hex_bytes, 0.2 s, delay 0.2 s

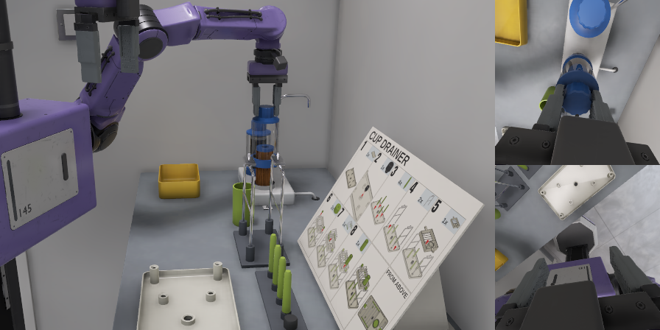R -207 122 813, 0 100 0, -33 0 -94, 94. L 52 293 1308, 0 100 1, 99 0 13, 41. Base. Camera 1296, 1 32 95, 100 -2 0

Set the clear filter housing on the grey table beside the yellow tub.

8008008008008008000008A46EE733800800800ABE800800800
